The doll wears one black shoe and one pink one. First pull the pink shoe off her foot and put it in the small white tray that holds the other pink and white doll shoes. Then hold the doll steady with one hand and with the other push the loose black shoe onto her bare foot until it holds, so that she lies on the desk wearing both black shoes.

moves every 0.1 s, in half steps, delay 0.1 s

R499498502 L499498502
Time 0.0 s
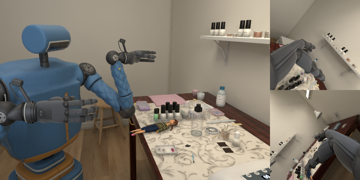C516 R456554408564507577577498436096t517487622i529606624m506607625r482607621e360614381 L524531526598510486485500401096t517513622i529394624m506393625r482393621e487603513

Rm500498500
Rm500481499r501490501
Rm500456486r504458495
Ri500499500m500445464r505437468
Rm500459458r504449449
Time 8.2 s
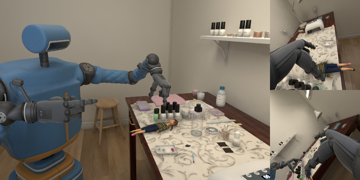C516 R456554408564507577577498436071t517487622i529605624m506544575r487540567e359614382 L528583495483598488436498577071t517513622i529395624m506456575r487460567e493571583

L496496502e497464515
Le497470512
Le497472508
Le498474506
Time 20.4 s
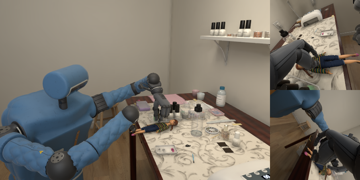C516 R494612478527586543465467588003t518532607i525561609m506544575r487540567e440599387 L530610496483598488436498576003t517467623i525440624m506456575r487460567e498593588

hold
L497500501
R497496501 L498514499
L498526499
L500522500
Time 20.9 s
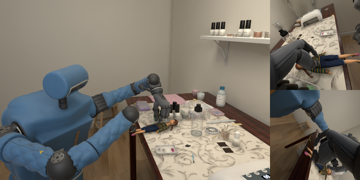C516 R494612478527586543465467588003t518532607i525561609m506544575r487540567e440599388 L530611496483598488436498576003t517467623i525440624m506456575r487460567e497594588

L497512501
L497506501
L497508501
Li500500501
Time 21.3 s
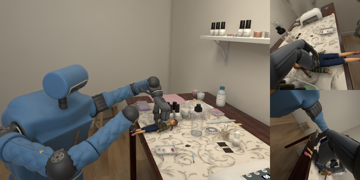C516 R494612478527586543465467588003t518532607i525561609m506544575r487540567e440599388 L530614496483598487436499576003t517468623i525440624m506456575r487460567e496595589

L497506501
hold
L497504501
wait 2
Lt500499500i500498500
hold
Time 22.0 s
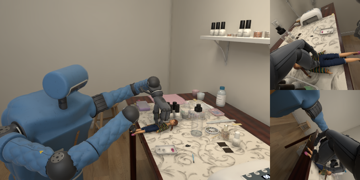C516 R494612478527586543465467588003t518532607i525561609m506544575r487540567e440599388 L530614496483598487436499576003t517468624i525441625m506456575r487460567e497595589

hold
hold
R503508502501500498500
R508518505502500497500e504508505 Li500498501
R510526507502502497500e502504501
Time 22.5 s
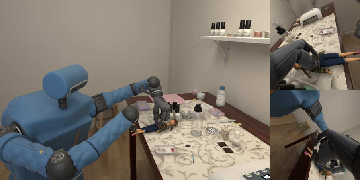C516 R495613479528585544464467587003t518532607i525561609m506544575r487540567e440600388 L530614496483598487436499576003t517468624i525440625m506456575r487460567e497595589

R508528505502502497500e502510501
R505526503
R500522500501500498500
R497518501501500498500
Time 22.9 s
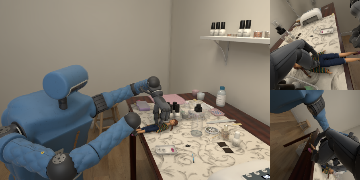C516 R497619480530584545464466587003t518532607i525561609m506544575r487540567e440602388 L530614496483598487436499576003t517468624i525440625m506456575r487460567e497595589

R497514501
R498506499
R498502499 Li500497500
hold
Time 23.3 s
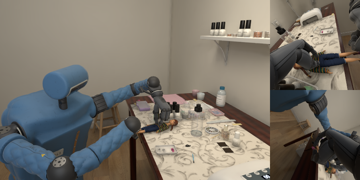C516 R497622480530584545464466587003t518532607i525561609m506544575r487540567e440604388 L530614496483598487436499576003t517468624i525440625m506456575r487460567e497595589

Lt499499500
hold
Li500498501
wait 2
R496496499
R496494499
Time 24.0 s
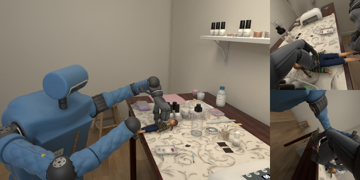C516 R497623480530584545464466587003t518532607i525561609m506544575r487540567e440604387 L530614496483598488436498576003t517467624i525440625m506456575r487460567e497595589

Lt500499499
Li500498501
hold
hold
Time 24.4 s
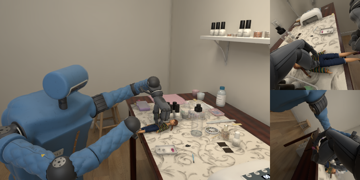C516 R497622480530584545464466587003t518532607i525561609m506544575r487540567e440603387 L530614496483598487436499576003t517467623i525440625m506456575r487460567e497595589

hold
R497500501
Rt500503500i500497500
R499500502t500505500i500495500
Ri500495499
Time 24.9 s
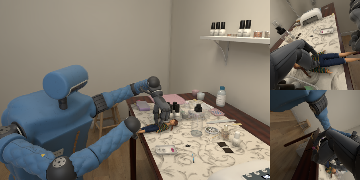C516 R497623480530584545464466587001t518534607i525559609m506544575r487540567e440604387 L530614496483598487436499576003t517467623i525440625m506456575r487460567e497595589

Rt500503500i500495499
Rt500500499i500498498
Rt501505497i500494496m500500497r500501498 Lt500499500
R498498499t501509495i499491494r500500497
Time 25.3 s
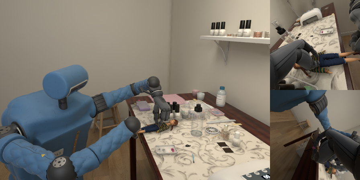C516 R497623480530584545464466587000t517535607i525556608m506544574r487540566e440604388 L530614496483598487436499576003t517467623i525440625m506456575r487460567e497595589

Rt501510495m500500497r500500497
Ri499491495m500500497r500500497
R497492501498500503500t502511495m500500497r500500497 Lt499499500
R497484501496500509500m500500497r500500497e506476509
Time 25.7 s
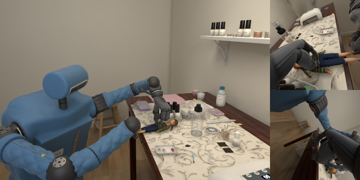C516 R497622480529585545465466587000t517535607i525556608m506544570r487540562e440603388 L530614496483598487436499576003t517467623i525440625m506456575r487460567e497595589

R499482502495500511500m500500497r500500497e507468512 Lt499499501
R500486500496500509500e505474511
R494490498m500500497r500501497e501484503 Li500498500
R491494496e496488495
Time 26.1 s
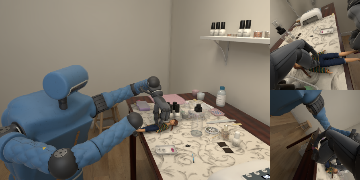C516 R497620480523588542467466588000t517535608i525556608m506544567r487541559e441597389 L530614496483598487436499576002t516467624i525440625m506456575r487460567e497595589

R487496494i499491495m500500497e496490492 Lt500500499
R483496493m500501498r500501499e493492488
R478496490
R476492489498502499500
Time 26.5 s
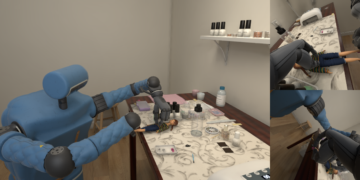C516 R493619479524587542467466588000t517536608i525556608m506545564r487542557e439594386 L530614496483598487436499576003t516468624i525439625m506456575r487460567e497595589

R481478492493506493500 Li500499501
R491462499485512486500
R503456507482516483500 Lt501499500
R511460509484516485500
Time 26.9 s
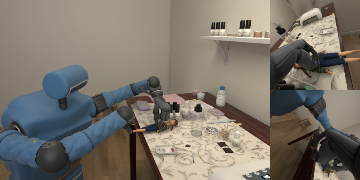C516 R492613478534588532472477593000t517536608i525556608m506545564r487542557e436583384 L530614496483598487436499576003t517467623i525439625m506456575r487460567e497595589

R507476507491510489500
hold
hold
hold
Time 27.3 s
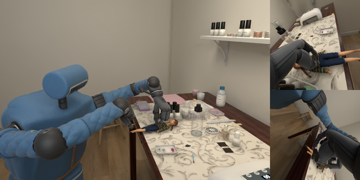C516 R494610478540588526475483595000t517536608i525556608m506545564r487542557e435577385 L530614496483598487436499577003t517467624i525439625m506456575r487460567e497595589

Li500499500
R504496493500504500500
R515498484500514500500
R528498475498524499500 Lt501500500i500500499
R538498468497530498500
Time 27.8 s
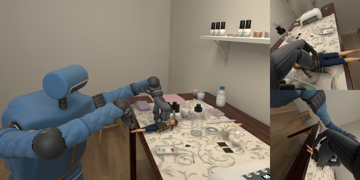C516 R496610476541588523483483597000t517536608i525556608m506545564r487542557e434575384 L530614496483598487436499577003t517468624i525440625m506456575r487460567e497595589

R543498464496534499500
R544498462497534501500 Lt500498500i500499501
R544498462498534499500 Lt501494498i500503499m500500499r500500499
R542500461497536498500 Lt501493498i500505499m500500497r500500497
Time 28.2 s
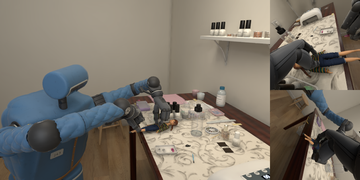C516 R507611468546588510508485599000t517536608i525556608m506545564r487542557e431568385 L530614496483598488436499577003t517468624i525439625m506456575r487460567e497595589

R544498462497536498500
R544498462497534498500 Lm500500497r500500497
R543500464496534499500t502511493i499491496r500501499 Lm500500497r500500497
R543498464496536499500 Lm500500497
